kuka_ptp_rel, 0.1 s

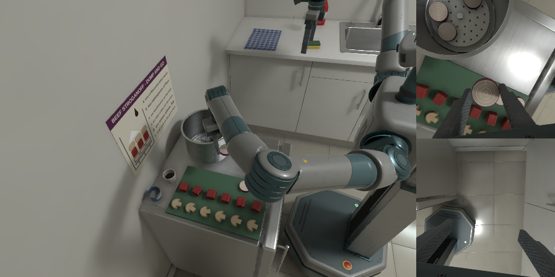R joints -15 131 39 109 -47 92 -140, 449 -354 343, 0 0 -100, 0 -100 0, 128. L joints 123 46 -115 98 -64 88 -1, 587 295 184, -6 -3 -100, -73 -68 7, 53. Torso joints 622. Base. Camera 282 869 939, 38 -57 -73, -88 -48 -9

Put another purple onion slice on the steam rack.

R: PTP_REL {A1 0.05, A2 -0.01, A3 0.00, A4 0.05, A5 0.01, A6 0.01, A7 0.03}
L: PTP_REL {A1 -1.49, A2 -2.94, A3 0.98, A4 -3.78, A5 0.52, A6 0.53, A7 -3.14}
L: GRIP(51.3)
